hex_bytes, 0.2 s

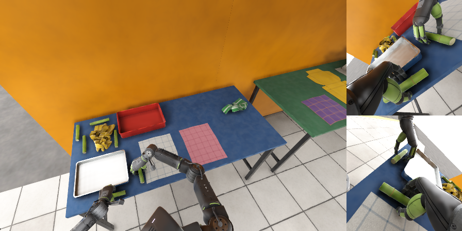R -244 1093 467, 0 100 -1, -94 -1 -34, 42, tips 15 18 124, 21 75 126, 4 75 126, -12 76 122, -27 78 109. L -390 1091 319, -2 99 10, 23 10 -97, 41, tips 15 -19 125, 21 -75 126, 4 -74 125, -12 -75 122, -27 -77 109. Base. Camera 1909, -1 74 67, 100 2 0

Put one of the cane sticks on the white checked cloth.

8018007E78008008009188008008008008008008008008008008008008008008007FC8057E680080080092C800800800800800800800800800800800800800800800800800800
